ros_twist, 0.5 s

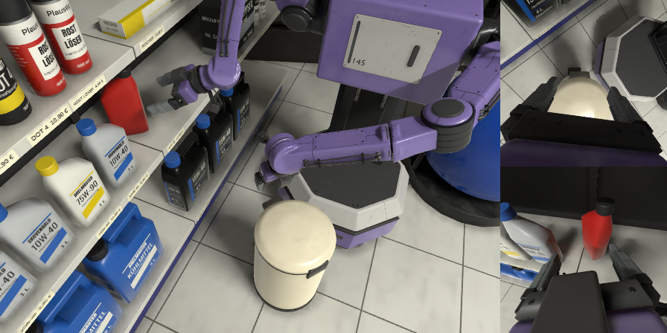R 389 -530 706, 23 -86 -45, -94 -32 12, 94. L 385 -179 512, -32 -16 -93, -67 73 10, 94. Camera 969 -9 1292, -59 -25 -77, -40 92 1

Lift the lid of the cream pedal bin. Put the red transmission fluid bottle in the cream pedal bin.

right_twist: {linear: {x: -0.029, y: -0.126, z: 0.032}, angular: {x: -0.22, y: -0.21, z: -0.23}}
right_gripper: {position: 0.094}
left_twist: {linear: {x: -0.021, y: 0.002, z: -0.151}, angular: {x: -0.06, y: -0.15, z: 0.25}}
left_gripper: {position: 0.094}
